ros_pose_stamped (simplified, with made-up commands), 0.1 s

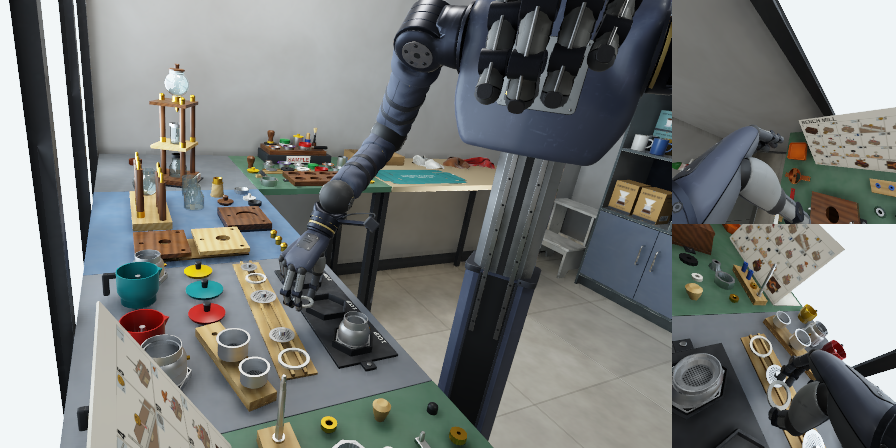R 267 -324 73, 0 0 -100, 100 -8 0, 37, tips 15 21 125, 24 73 125, 6 72 125, -9 41 60, -21 40 54. L 630 39 536, 0 0 -100, -100 0 0, 96, tips 15 12 123, 21 -106 124, 4 -106 125, -13 -107 122, -28 -104 102. Base. Camera 949 86 538, -83 -43 -35, -50 86 11
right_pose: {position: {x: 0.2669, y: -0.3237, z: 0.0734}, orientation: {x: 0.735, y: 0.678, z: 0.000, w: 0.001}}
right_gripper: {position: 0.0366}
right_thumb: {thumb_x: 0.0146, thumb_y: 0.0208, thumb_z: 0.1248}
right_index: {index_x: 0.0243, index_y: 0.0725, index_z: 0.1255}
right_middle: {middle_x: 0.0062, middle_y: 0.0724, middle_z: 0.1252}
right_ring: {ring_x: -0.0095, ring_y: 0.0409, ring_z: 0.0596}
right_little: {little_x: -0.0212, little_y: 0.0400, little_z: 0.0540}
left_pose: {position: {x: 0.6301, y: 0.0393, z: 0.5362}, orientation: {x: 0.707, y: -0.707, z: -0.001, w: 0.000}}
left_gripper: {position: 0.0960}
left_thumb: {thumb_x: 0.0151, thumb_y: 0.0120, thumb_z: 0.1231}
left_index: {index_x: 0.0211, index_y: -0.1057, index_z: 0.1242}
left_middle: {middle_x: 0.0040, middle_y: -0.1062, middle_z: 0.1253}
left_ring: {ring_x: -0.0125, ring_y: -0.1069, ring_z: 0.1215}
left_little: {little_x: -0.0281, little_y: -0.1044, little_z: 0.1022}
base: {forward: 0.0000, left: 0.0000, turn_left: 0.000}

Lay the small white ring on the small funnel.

right_pose: {position: {x: 0.2607, y: -0.2873, z: 0.0833}, orientation: {x: 0.683, y: 0.731, z: 0.000, w: 0.001}}
right_gripper: {position: 0.0217}
right_thumb: {thumb_x: 0.0151, thumb_y: 0.0283, thumb_z: 0.1238}
right_index: {index_x: 0.0237, index_y: 0.0686, index_z: 0.1249}
right_middle: {middle_x: 0.0062, middle_y: 0.0687, middle_z: 0.1244}
right_ring: {ring_x: -0.0095, ring_y: 0.0412, ring_z: 0.0592}
right_little: {little_x: -0.0208, little_y: 0.0402, little_z: 0.0536}
left_pose: {position: {x: 0.6302, y: 0.0394, z: 0.5362}, orientation: {x: 0.707, y: -0.707, z: -0.001, w: 0.000}}
base: {forward: 0.0001, left: 0.0000, turn_left: 0.000}
